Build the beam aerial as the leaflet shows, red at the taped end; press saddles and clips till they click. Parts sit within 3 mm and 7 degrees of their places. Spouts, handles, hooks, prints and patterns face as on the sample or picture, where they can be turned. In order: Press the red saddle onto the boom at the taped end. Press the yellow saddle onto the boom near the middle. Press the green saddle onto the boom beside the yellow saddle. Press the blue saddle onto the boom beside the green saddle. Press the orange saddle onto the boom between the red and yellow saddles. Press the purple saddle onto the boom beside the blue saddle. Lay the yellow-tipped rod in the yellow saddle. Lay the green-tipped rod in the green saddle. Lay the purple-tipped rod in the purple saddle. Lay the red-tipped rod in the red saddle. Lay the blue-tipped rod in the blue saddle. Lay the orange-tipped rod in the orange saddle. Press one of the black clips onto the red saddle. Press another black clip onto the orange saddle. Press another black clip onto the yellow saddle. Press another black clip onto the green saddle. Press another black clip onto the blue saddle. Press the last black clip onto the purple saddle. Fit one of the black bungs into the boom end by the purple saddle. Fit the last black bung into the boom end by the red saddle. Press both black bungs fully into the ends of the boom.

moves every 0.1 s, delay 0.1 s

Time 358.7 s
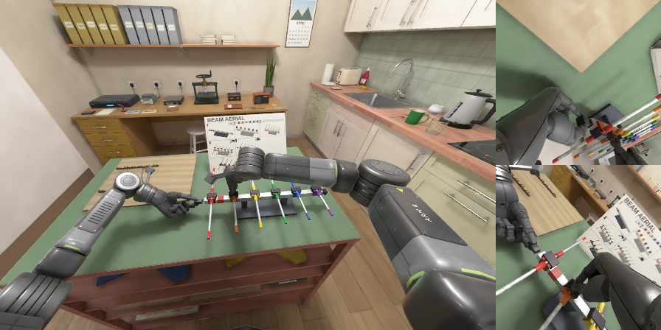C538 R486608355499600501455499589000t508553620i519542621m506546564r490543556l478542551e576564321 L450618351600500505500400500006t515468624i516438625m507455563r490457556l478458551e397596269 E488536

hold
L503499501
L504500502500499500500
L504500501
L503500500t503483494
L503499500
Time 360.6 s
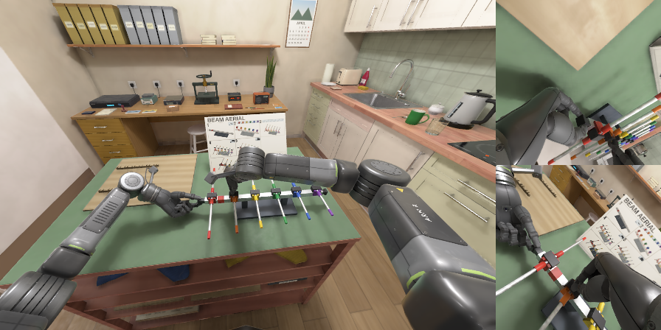C538 R486608355500600501455499590000t508553620i519542621m506546564r490543556l478542551e577564321 L454618352600500506500400500005t516467624i517439625m507455563r490457556l478458551e399596270 E488536

L508499500t503473489i504527488
L509499500
L509499500
hold
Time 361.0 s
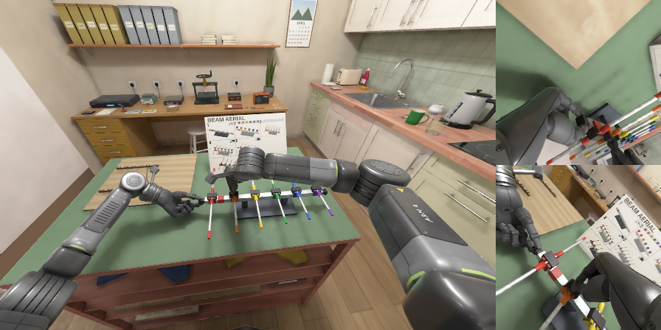C538 R486608355500600501455499590000t508552620i519542621m506546564r490543556l478542551e577564321 L455618352600500506500400500005t516467624i515439625m507455563r490457556l478458551e399597270 E488536

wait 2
L505498499
L503498499t502479493i504521492
Lt500493498i501507498
L502499499t500501500i499500500
Lt500501500i499499500
Lt500502500i500499500
Lt500502500i500498500
Lt500506500i500495500m500500502r500501501l500501501
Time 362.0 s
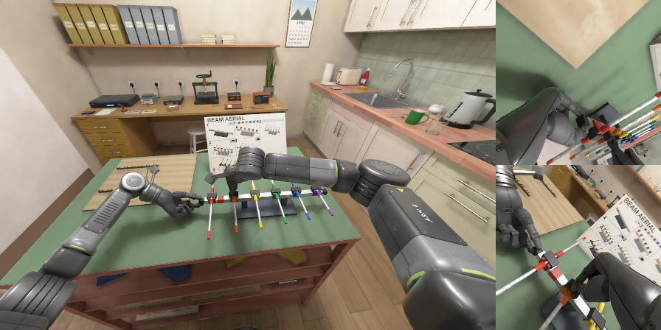C538 R486608355499600501455499589000t508553620i519542621m506546564r490543556l478542551e576564321 L454618352600500506500400500010t516470624i515436625m507455563r490457556l478458551e399597270 E488536

L502498500t500506500i500494500r501503503
Lt499504500i500497500m500502507r500502506l501502505
Lm500502508l501501503
L501499501m499501507r500500503l501501506
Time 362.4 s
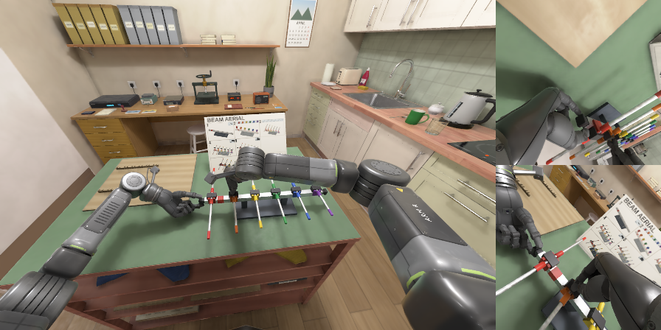C538 R486608355499600501455499589000t508553620i519542621m506546564r490543556l478542551e576564321 L455618352600500506500400500017t515476624i515431625m507457569r490460561l478460555e399597270 E488536

Lm499499504r500500502
Lm500500502r500500502l500501504
Lm500499502r500500502
Lr500500502
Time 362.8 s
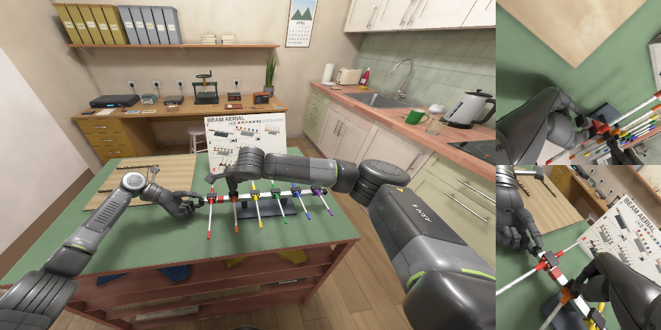C538 R486608355499600501455499589000t508553620i519542621m506546564r490543556l478542551e576564321 L455618352600500506500400500017t515476624i515431625m506456574r490460565l478461559e399597270 E488536

Lr500500502
hold
L500499499
R503505500t508505498i501497498m500499500r500500501l500500501 L498499499
R501503499t507496501i499505501m500500502r500499502l501498502 L495499499
R500500499t507485504i498514504m500499505r500498505l501497505 L491498499
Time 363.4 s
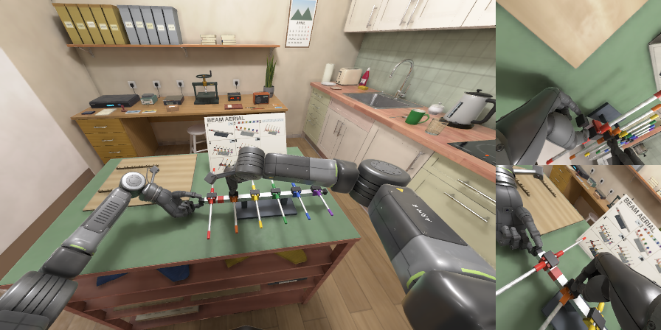C538 R486608355500600500456499590000t509552620i519543621m506545564r490543557l478541552e576564321 L454618352600500506500400500017t515476624i515431625m506456574r490460566l478461560e399596270 E488536

R500494499t506481505i497517505m500499507r500498508l501498507 L487497498
R502488499t506482505i497517505m500499505 L487496497500500502500
R504482499500501501500m500499505r500499504 L492496497500499504500
R509481499500504502500m500500502r500500502l500500502 L498496497500497507500
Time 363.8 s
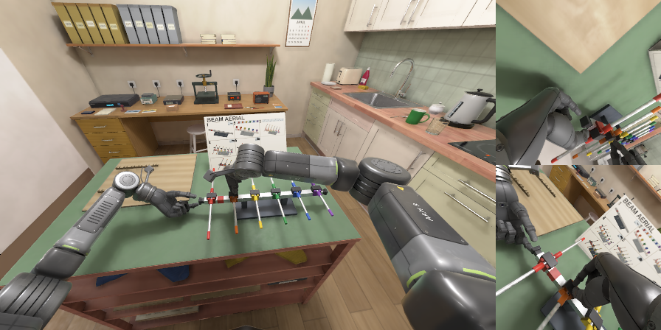C538 R487603355499600500456500590002t514534624i516560626m506544572r490540565l479539559e577562321 L449617351600503507503400500017t515476624i515431625m506456574r490460566l478461560e396595269 E488536

R516482500500508505500m500500502 L500495496500495511500
R523486501499512508500m500500502r500500501 L499494496500494514500e487489495
R528488502499515510500 L499492496500493516500
R532492502498517510500 L499494496500494514500
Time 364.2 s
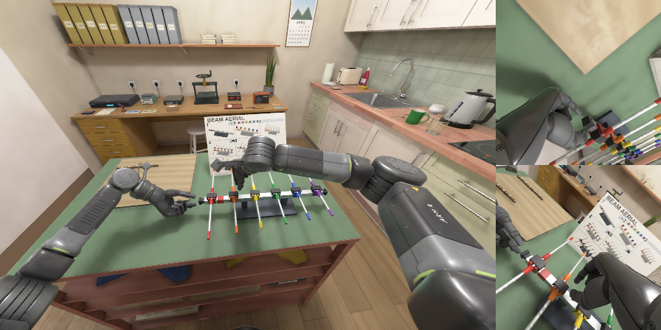C538 R494599356490600500470497595004t515533624i516560626m506544574r490540566l478539560e584561319 L448616350597520514520402502017t515476624i515431625m506456574r490460566l478461560e392592266 E488536

R533495502498517510500 L499495497500495511500
R534497502497517511500 L499496498500496508500
R533499502496517511500 L500497498500497506500
R533500502495517511500 L500498498
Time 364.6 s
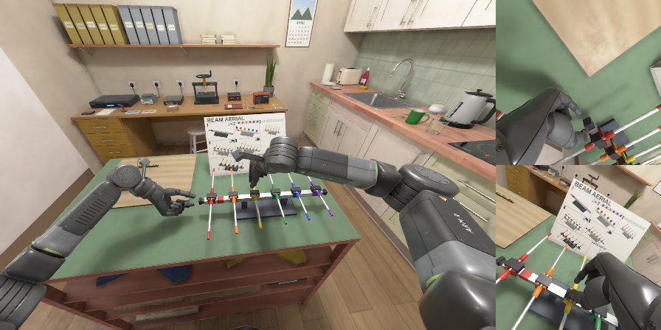C538 R508597357474597500496499600004t515533624i516560626m506544575r490540566l478539560e596563312 L448615350593532520532405503017t515476624i515431625m506456574r490460566l478461560e389590266 E488536

R533500503495517510500
R533499503495516510500 L500499499500500501500
R533499502494516511500
R534500502493516511500
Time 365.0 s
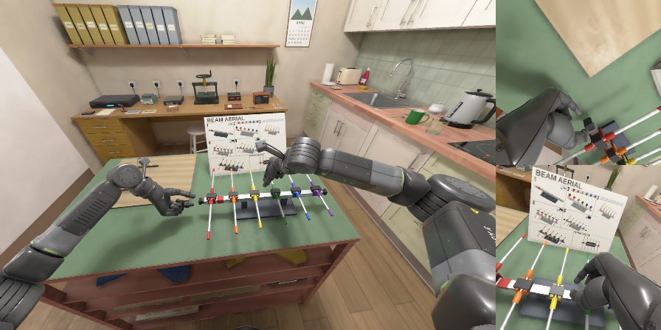C538 R520597359460591500518508598004t515533624i516560626m506544575r490540566l478539560e607564305 L448615350592533520533406503017t515476624i515431625m506456574r490460566l478461560e389589266 E488536

R533500502492515511500 L500499499
R533500502492515510500
R533500502492515510500
R533500502491515510500
